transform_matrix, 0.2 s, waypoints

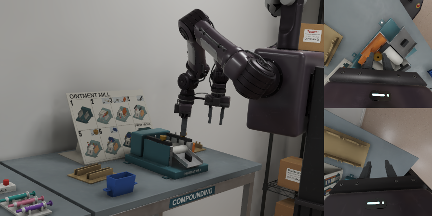R 459 -359 152, 0 0 -100, -95 -32 0, 40. L 464 -76 143, 0 0 -100, -46 89 0, 25. Base. Camera -427 1528 549, 52 -84 -17, -84 -54 8
right matrix: 0.321 -0.947 0.003 0.459 -0.947 -0.321 0.002 -0.359 -0.001 -0.003 -1.000 0.152; gripper: 0.040
left matrix: -0.889 -0.458 0.004 0.464 -0.458 0.889 0.000 -0.076 -0.004 -0.002 -1.000 0.143; gripper: 0.025
base: 0.000 0.000 0.000

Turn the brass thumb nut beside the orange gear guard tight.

right matrix: 0.323 -0.946 0.004 0.460 -0.946 -0.323 -0.001 -0.358 0.002 -0.004 -1.000 0.152
left matrix: -0.891 -0.455 0.005 0.464 -0.455 0.891 0.001 -0.076 -0.004 -0.001 -1.000 0.143; gripper: 0.017
base: 0.000 0.000 -0.001
